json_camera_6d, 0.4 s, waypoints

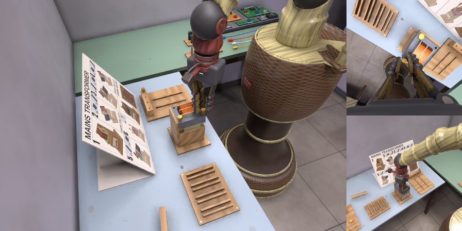R 96 -27 695, 6 67 74, -81 -40 43, 21. Base. Camera 680, -6 -68 -73
{"arm": {"position": [0.096, -0.027, 0.695], "rotation": [-0.588, 0.621, -0.517, -0.806, -0.404, 0.432], "gripper": 0.021}, "base": [0.000, 0.000, 0.000]}

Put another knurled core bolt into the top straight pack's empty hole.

{"arm": {"position": [0.096, -0.028, 0.695], "rotation": [-0.027, 0.743, -0.668, -0.998, 0.017, 0.058], "gripper": 0.021}, "base": [0.000, 0.000, 0.000]}
